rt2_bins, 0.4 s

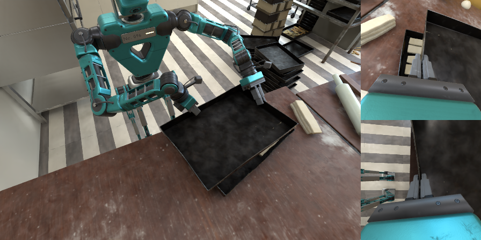R 459 107 915, 7 48 -87, 97 18 18, 8. L 535 392 917, 81 6 -59, 17 -98 13, 7. Camera 895 -137 1508, -56 22 -80, 41 91 -3

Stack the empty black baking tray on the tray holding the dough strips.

0 136 159 122 127 128 144 252 119 163 122 128 127 143 254
